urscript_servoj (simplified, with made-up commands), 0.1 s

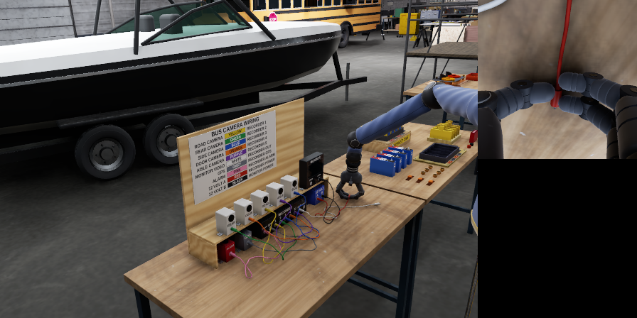R joints 78 81 -116 73 -49 0 91, 535 -953 4, 5 -15 -99, 99 -10 7, 4, tips 0 -15 158, 15 11 159, -15 12 160. Torso joints 909. Base. Camera 553 1134 1012, 26 -90 -35, -97 -26 -5
servoj([1.3527, 1.4182, -2.0187, 1.2665, -0.8508, 0.0011, 1.5887])
rq_move(249)
set_thumb([0.000, -0.015, 0.158])
set_index([0.015, 0.011, 0.159])
set_middle([-0.015, 0.012, 0.160])
set_torso([0.909])
set_base([0.000, 0.000, 0.0000])

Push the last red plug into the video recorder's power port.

servoj([1.3623, 1.4265, -2.0111, 1.2762, -0.8663, -0.0050, 1.5852])
rq_move(255)
set_thumb([0.000, -0.005, 0.153])
set_index([0.015, 0.004, 0.156])
set_middle([-0.015, 0.004, 0.156])
set_base([0.000, 0.000, 0.0002])
